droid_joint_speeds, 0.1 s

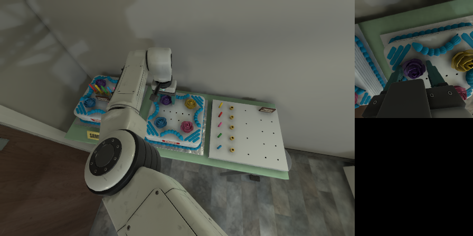R joints -64 69 84 55 -69 -82 9, 838 319 66, 0 0 -100, -1 -100 0, 63. Torso joints 506. Base. Head 10 64. Camera 503 206 579, 43 8 -90, 17 -99 0

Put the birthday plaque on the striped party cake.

[-0.01, 0.01, -0.01, 0.02, -0.01, -0.02, -0.01, 0.33, 0.001, 0.000, 0.000, 0.00, 0.00, 0.00]
